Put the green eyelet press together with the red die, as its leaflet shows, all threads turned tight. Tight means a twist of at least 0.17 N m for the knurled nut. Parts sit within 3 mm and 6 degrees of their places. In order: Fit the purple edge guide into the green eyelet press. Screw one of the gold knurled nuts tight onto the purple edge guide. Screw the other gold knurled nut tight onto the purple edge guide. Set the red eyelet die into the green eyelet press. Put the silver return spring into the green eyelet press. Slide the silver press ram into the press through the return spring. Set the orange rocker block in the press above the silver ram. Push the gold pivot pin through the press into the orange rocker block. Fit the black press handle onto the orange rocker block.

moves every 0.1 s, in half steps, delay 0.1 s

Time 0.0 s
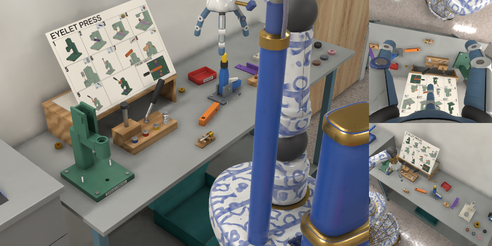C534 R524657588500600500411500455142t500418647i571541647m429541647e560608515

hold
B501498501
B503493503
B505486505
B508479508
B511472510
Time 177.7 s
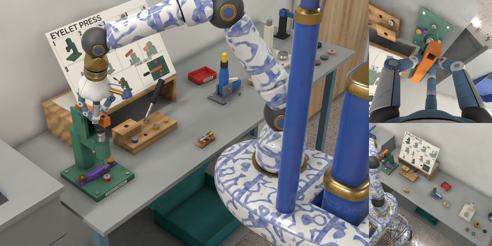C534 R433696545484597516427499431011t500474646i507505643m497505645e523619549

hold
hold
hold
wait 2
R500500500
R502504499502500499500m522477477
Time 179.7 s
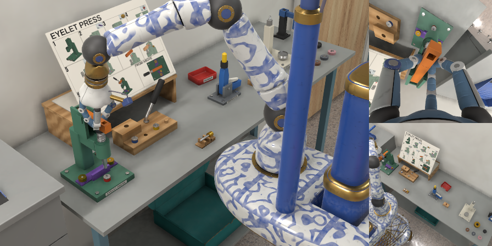C534 R433701545484597517428500431011t500473646i507505643m497505645e522620549

Rt500499500i500500501m500499500
Rt500499500i501501500m499500500
Rt500499500m499501500
Rt500499499i501501499m498501499
Rt500497499i503501499m497501499
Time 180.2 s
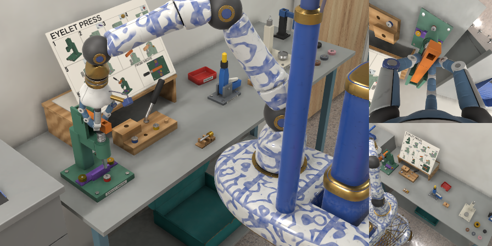C534 R434700545484597517428500431016t500471646i509506644m495507646e522620549

Rt500490500i514507502m484506500
Ri515508503m477509500
Rt500495501i513507503m481508501
Rt500501500i507504501m490505500
R501498502t500504500
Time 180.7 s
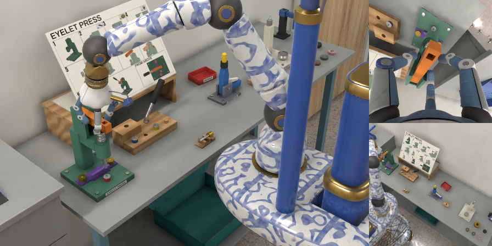C534 R434701545484597517428500431048t500461647i524514646m475515646e522620549

Rt500504500i502501500m499500500
R503494501t500504500
R504488499t500504500
R508474497
R512460498
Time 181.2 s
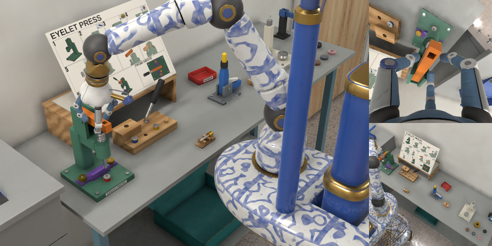C534 R434699545484597517428500431046t500468646i526516646m473516646e523619549

R523450505496508501500
R535446515494520502500
R554460532491534503500
R570482550486546503500
R583510562482554504500
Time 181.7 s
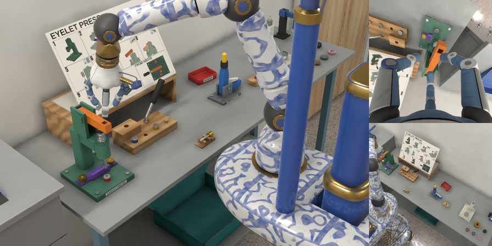C534 R442688548484598515419496441046t500469646i526516646m473516646e532614548

R586534565482558504500
R589550566484560503500
R590558568484560502500
R590560568484560502500
R590560568483560500500
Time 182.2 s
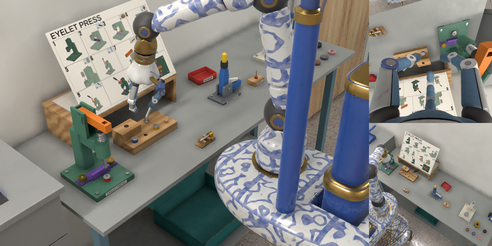C534 R466698566486599507401486496046t500469646i526516646m473516646e550609547

R589558566485560499500
R587560567485560499500
R587560567484558497500
R590560568484560497500
R590560568486560496500
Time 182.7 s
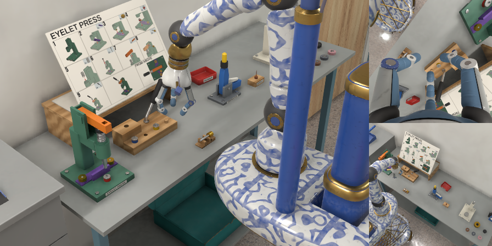C534 R490714584488599499414490550046t500469646i526516646m473516646e556608548

R587558567485560495500
R587560567487560494500
R586560565487558492500
R572560555489550493500
R558562543492540494500
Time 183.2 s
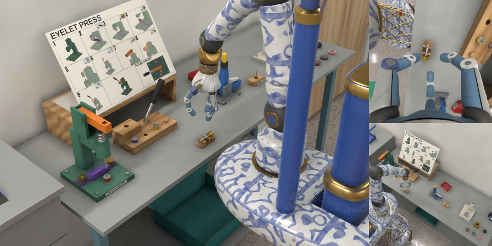C534 R513730601490599491452503588046t500469646i526516646m473516646e553610557

R537558527494526496500
R517550513499514496500
R504534505
R499520498500502500500
R499508498
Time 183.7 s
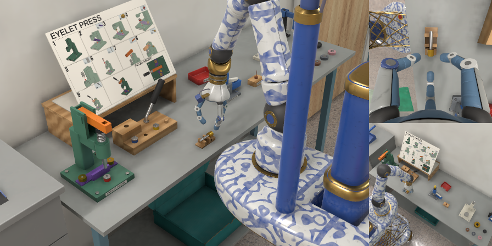C534 R520743606491599490468507594046t500469646i526516646m473516646e547614569

hold
hold
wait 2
R500508500502502499500t500503500i498498500m503499500
R497516499502504499500t500509500i493495500m507496500
R495526498500506500500t500511500i491495500m510495500
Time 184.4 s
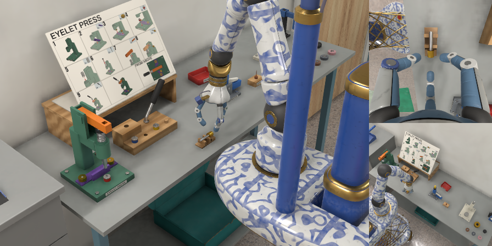C534 R520744605491599490469507595043t500470646i525515646m474515646e546614570

R495532498500506500500t500503499i496498499m504498499
R497528497t500501500i499500500m500499500
R497516497t500502500i498499500m502498500
R499508498t500504499i496498499m504498499
Rt500501500i499499500m501500500
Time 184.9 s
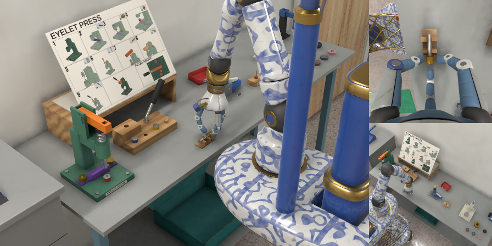C534 R518751605491599490472507596028t500478646i519511646m480511646e543617575

Rm500501500
Rt500503499i496498498m504498498
Rt500501501i499500501m501499501
R500502500t500501500i498499500m501499500
R500506500t500504499i494497498m505497498
R500508500t500500501i501500501m500500501
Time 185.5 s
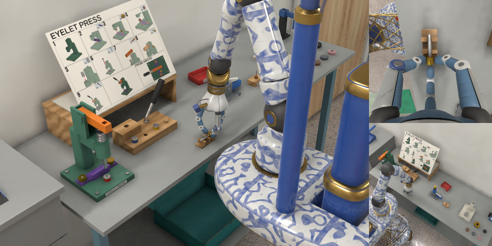C534 R518751605491599490472507596022t500481646i516510646m483510646e543617575

R500510500t500499501
R500510500t500498501
R500508500t500499500i502501501
R500500500i502501501
hold
Ri502501501
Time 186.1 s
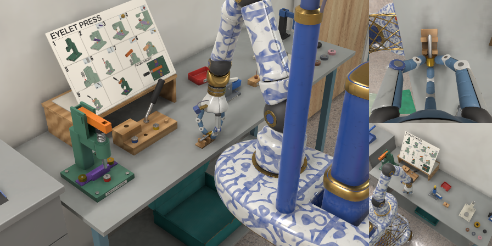C534 R519753605490599490472507596022t500480647i516509646m484510647e542618577

hold
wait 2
Rt500504500i496498500m504498500
Rt500505500i496497500m504497500
Rt500505500i495497500m505497500
Rt500500499i494496500m504497500
